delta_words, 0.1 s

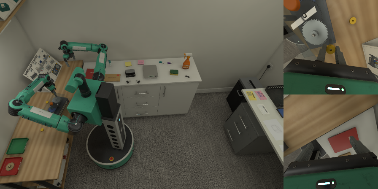R -751 1192 1362, -1 100 0, 28 0 96, 110. L -851 1267 1004, -1 100 0, -80 0 60, 26. Base. Camera 1406, 0 79 61, 100 0 0

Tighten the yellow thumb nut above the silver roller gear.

R right 0 L right 0 cw 17 close 26 B500500500
